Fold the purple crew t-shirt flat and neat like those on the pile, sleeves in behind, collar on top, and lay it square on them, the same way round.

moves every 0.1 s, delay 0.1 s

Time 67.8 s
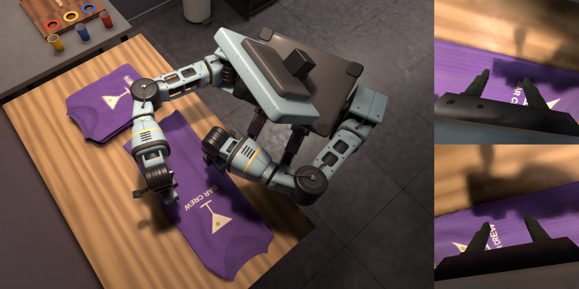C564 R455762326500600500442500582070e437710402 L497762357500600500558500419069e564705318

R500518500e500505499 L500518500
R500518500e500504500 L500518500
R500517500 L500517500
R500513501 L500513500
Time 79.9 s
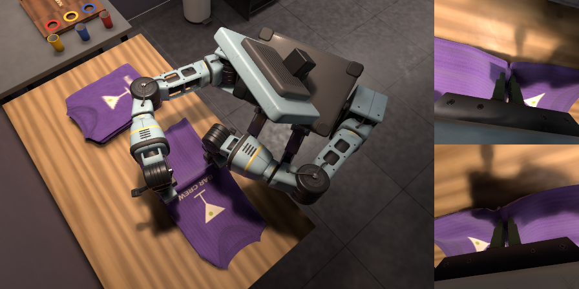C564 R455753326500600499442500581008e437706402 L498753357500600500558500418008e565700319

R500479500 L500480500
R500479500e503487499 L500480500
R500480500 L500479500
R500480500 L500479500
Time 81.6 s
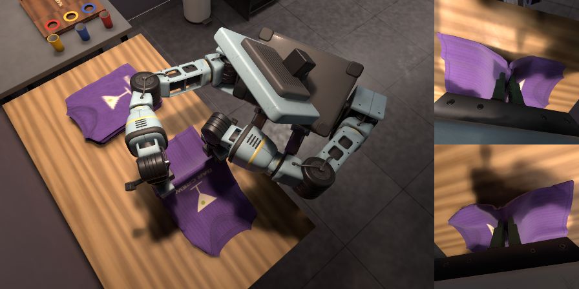C564 R455738326500600500442500581008e439699401 L498738357500600500558499418008e565693321

R500480500e502490498 L500481501e502483502
R500477500e503486498 L500477500e502480503
R500475500e503483499 L500474500500499501500e502478503
R500476500500500501500e503483499 L500476500e502479503
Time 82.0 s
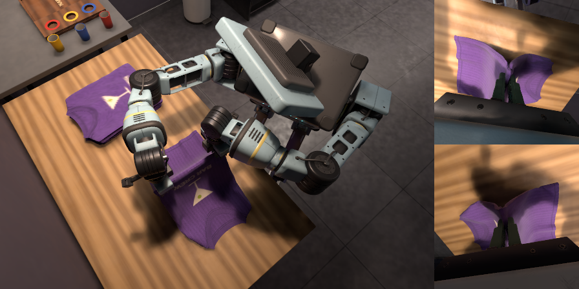C564 R455727326500600500442500581008e440693400 L498728357500600500558500419008e566683322

R500479500e503484500 L500480500e502480503
R500483500e502485500 L500484500e501483503
R499484500e502485501 L500484500499500500500e501483503
R500481500499500500500e503483501 L500482500e501481503
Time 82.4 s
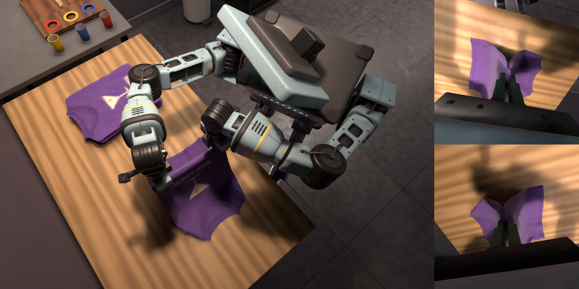C564 R455719326499600500442500581008e441686400 L498720357500600499558499419008e567675324

R500476500e503479501 L500477500e502477504
R500475500e504477501 L501475501e503476504
R500478500e505478501 L501478501e503476505
R500479500e505478501 L500479500e503476505
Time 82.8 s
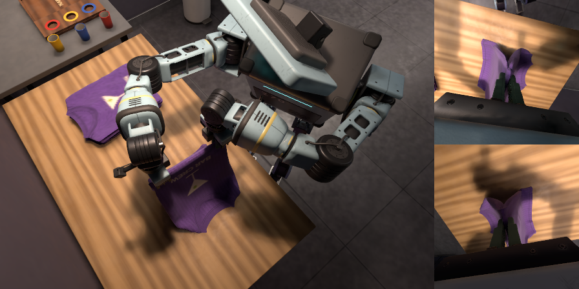C564 R455710326499600499442501581008e442679400 L498711357500600499558499419008e567667325

R500479500e505479502 L500479500e503477506
R500482501e505482502 L500483500e503481505
R500481501e506480502 L500482500e503480506
R500480500499500501500e507478502 L500480500499500501500e504478507
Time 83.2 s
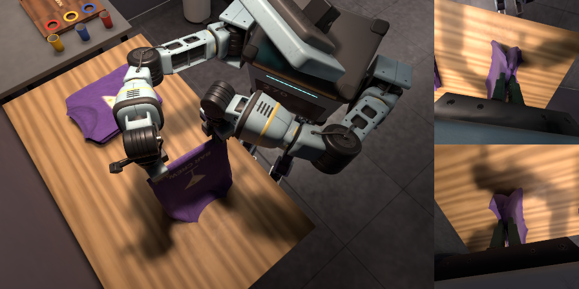C564 R455700326499600498442501581008e445668401 L498701357499600499558499419008e569655328

R501480500e509478502 L501480501e505477508
R501479500e511476502 L501479500e505476511
R500479500e514474502 L500478500e505475513
R499484500501500500500e516476501 L500482500501500499500e505478515
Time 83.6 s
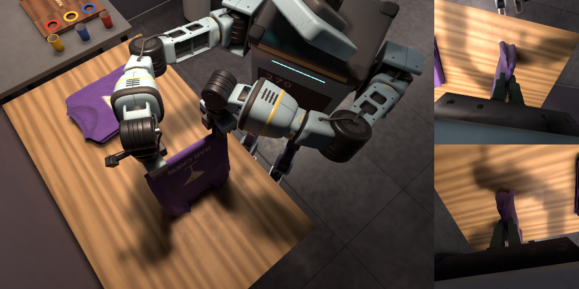C564 R455691326499600498442501581008e450657402 L498692357499600498558499419008e571645333

R499489500e518480500 L500487500e505482516
R499496499501500499500e517487499 L500494499501500500500e504489513
R499502499501500499500 L499500499501500500500
R499507499 L500504499501500499500
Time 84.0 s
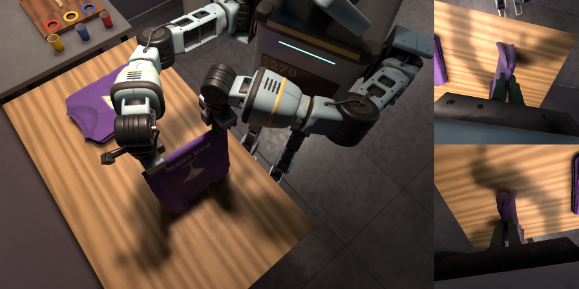C564 R455688326500600500442500581008e457651402 L498689357500600499558500419008e573640338

hold
hold
R501494501
hold
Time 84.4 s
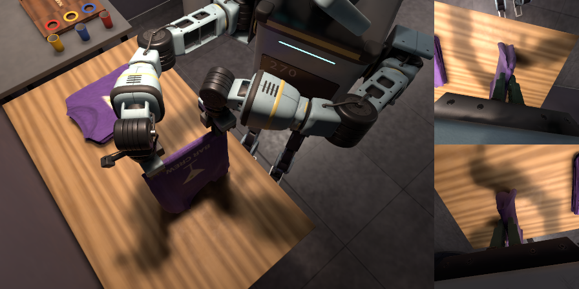C564 R455689326500600500442500581008e456652402 L498689357500600500558500419008e572641338

hold
hold
hold
hold
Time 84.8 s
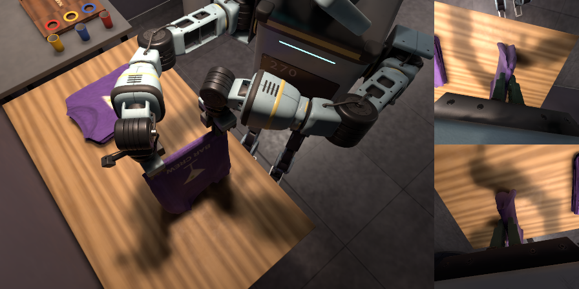C564 R455689326500600500442500581008e456652402 L498690357500600500558500419008e572641338

hold
L500499500
hold
hold
hold
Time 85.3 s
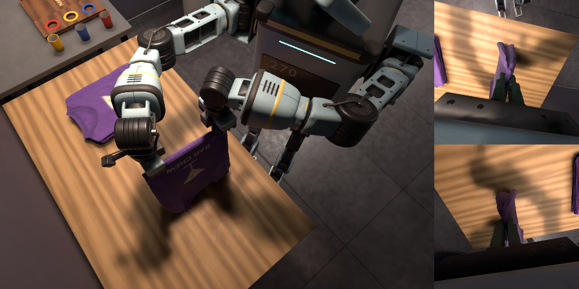C564 R455689326500600500442500581008e456652402 L498689357500600500558500419008e572641338

hold
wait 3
R501495500500502499500 L502495497500501500500
R501491499499503499500 L504490494499503499500
R501489498498503499500 L505488493498503499500
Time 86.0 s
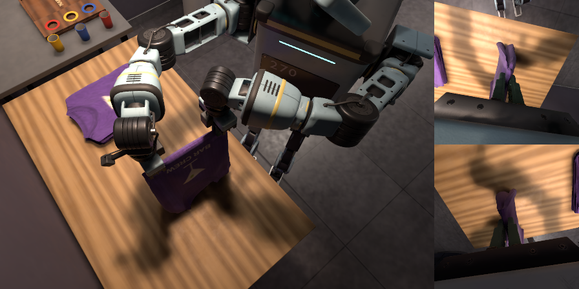C564 R455687326501600499443501582008e457651402 L499687356501600499557499418008e573640338

R501489499498503499500 L505489494498503499500
R501489499498504499500 L505489494498503499500
R501490498497504499500 L504489492498504499500
R501492497496505498500 L505491488496506498500
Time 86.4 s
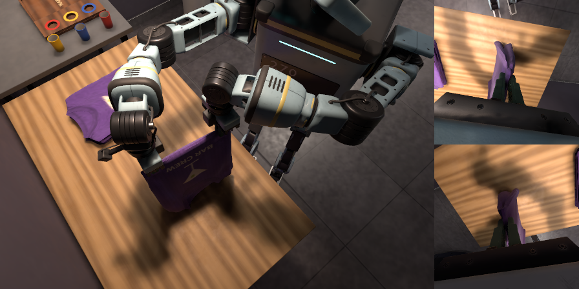C564 R455683325502600496447504585008e457650402 L500683353502600496553496415008e574637337

R501493496494507497500 L506494483494507497500
R501494495493509497500 L506495481493508497500
R500495495493509498500 L506495481493508498500
R501495495493508498500 L506495480493509498500
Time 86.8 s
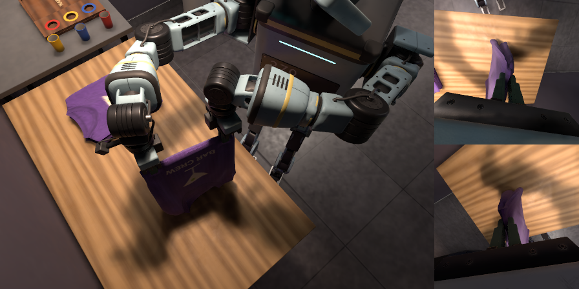C564 R456681323505599486459515590008e454650405 L503681345505599486542486410008e576635337

R501494496493508497500 L507495480492509497500
R500494496493509497500 L506495481492508497500
R500494495493509497500 L505494481493508498500
R500495495493508498500 L506494480493509498500
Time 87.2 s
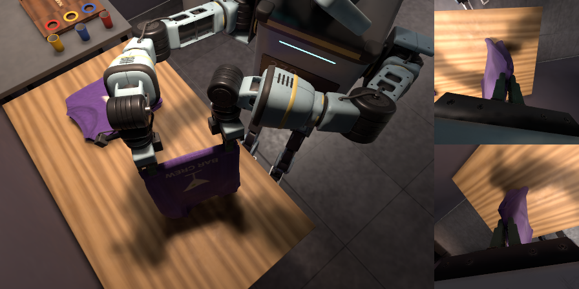C564 R456678321506597475471526592008e451651408 L506679337506597475530474408008e578632336

R500495495493508498500 L506495480493509497500
R500495496492509497500 L506495481493508497500
R500494496492508497500 L505495481493508498500
R502495494493508499500 L505495479492508499500
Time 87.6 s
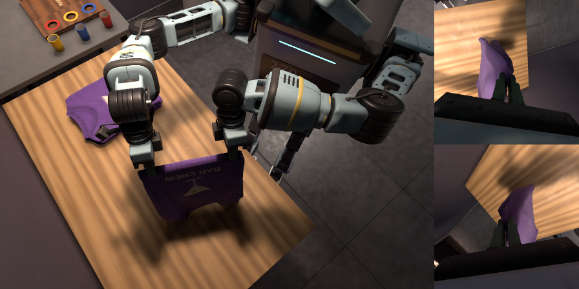C564 R456676319506593464484537592008e449652412 L508677328506593464517464408008e581630335

R505497492493508500500 L505497477492509499500
R506498491492508500500 L506498476492509500500
R505498492492509500500 L505498476492508500500
R505497492492509500500 L504498477492508500500
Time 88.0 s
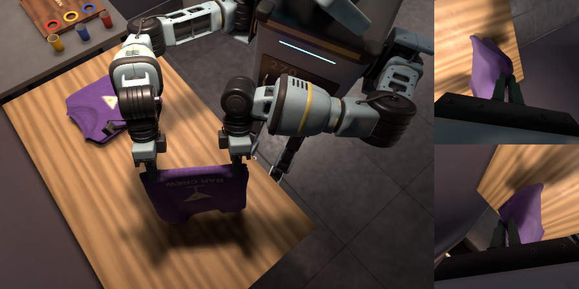C564 R458675315501588453495547588007e447654414 L510675318501588453505453412008e586629331

R505498492492508500500 L504498477492508500500
R505498492492508500500 L505498476492509501500
R505498493492508501500 L505497476492509501500
R505497493492508501500 L505497476492508500500
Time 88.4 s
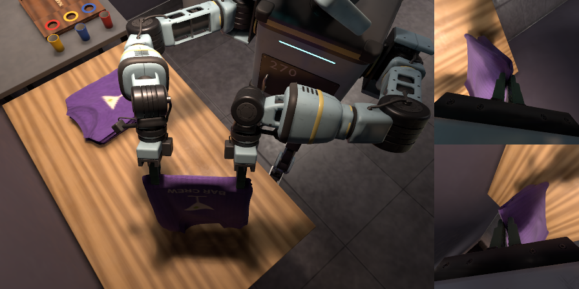C564 R460675312494582443506557582007e447655415 L512675308494582443494443418008e592629328

R505497492492509500500 L504497477492508500500
R504497492492509500500 L504498477492509500500
R505498492492508500500 L504498477492508500500
R506499492494507501500 L504499478494507501500
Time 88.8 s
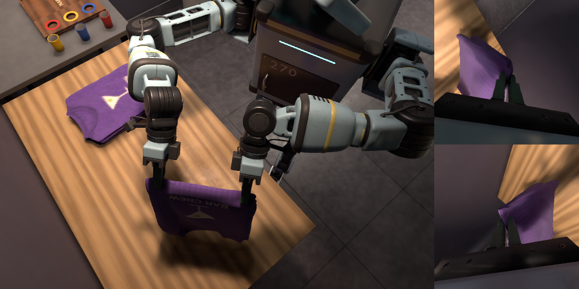C564 R462674309487576436514565575007e447656415 L514674299487576436486435425008e597629326

R506500491495507502500 L504500479495507502500
R507500490496506502500 L504500479495506502500
R507500489496506502500 L503500479495506502500
R506500490496506502500 L503500480496506502500
